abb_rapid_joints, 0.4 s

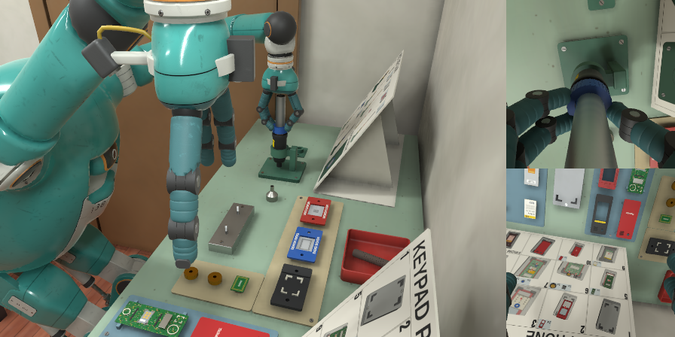R joints 165 35 98 54 52 111 30, 491 -490 357, 0 0 -100, 0 100 0, 126, tips 0 -75 146, 12 74 147, -12 74 147. L joints 126 67 -70 96 103 -100 -143, 541 169 137, 1 -1 -100, 93 -38 1, 26, tips 0 22 145, 12 -24 146, -12 -18 145. Torso joints 295. Base. Camera 563 -793 552, -8 87 -49, 100 9 -1
T_ROB_R: MoveAbsJ [165.1,34.6,98.1,53.7,51.6,110.8,29.6], vmax, fine, tool0;
T_ROB_R: g_MoveTo 126.1;
T_ROB_R: Set_thumb [0.0,-74.9,145.6];
T_ROB_R: Set_index [11.5,73.7,146.7];
T_ROB_R: Set_middle [-11.5,73.6,146.7];
T_ROB_L: MoveAbsJ [125.8,66.8,-69.8,96.2,103.0,-99.6,-142.6], vmax, fine, tool0;
T_ROB_L: g_MoveTo 25.6;
T_ROB_L: Set_thumb [0.0,22.1,144.8];
T_ROB_L: Set_index [11.5,-23.7,146.2];
T_ROB_L: Set_middle [-11.5,-17.6,145.1];
Set_torso [295.2];
Set_base [0.0,0.0,0.0];

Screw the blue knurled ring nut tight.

T_ROB_R: MoveAbsJ [165.1,34.5,98.1,53.7,51.6,110.8,29.8], vmax, fine, tool0;
T_ROB_L: MoveAbsJ [124.5,67.0,-68.5,96.3,102.1,-100.5,-156.5], vmax, fine, tool0;
T_ROB_L: g_MoveTo 10.6;
T_ROB_L: Set_thumb [0.0,8.1,139.7];
T_ROB_L: Set_index [11.5,-6.6,140.7];
T_ROB_L: Set_middle [-11.5,-12.7,144.2];
Set_base [0.1,0.0,0.0];
